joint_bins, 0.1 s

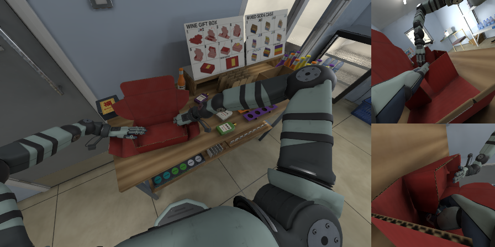R joints 123 37 37 113 13 5 -117, 530 -128 844, 53 -14 -84, 9 99 -11, 3, tips 17 42 101, 17 51 104, 3 64 105, -10 64 103. L joints 101 39 44 75 -3 -60 -94, 502 148 815, -24 -34 -91, -9 94 -33, 25, tips 47 -87 63, 22 -120 82, 4 -129 86, -14 -123 81. Torso joints 641. Base. Camera 124 -21 1367, 59 -17 -79, -28 -96 0

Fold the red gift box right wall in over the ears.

128 128 128 128 128 128 128 0 128 128 128 128 128 128 128 128 128 128 128 128 128 128 128 128 128 128 128 83 128 128 128 128 128 128 128 128 128 128 128 128 128 128 128 128
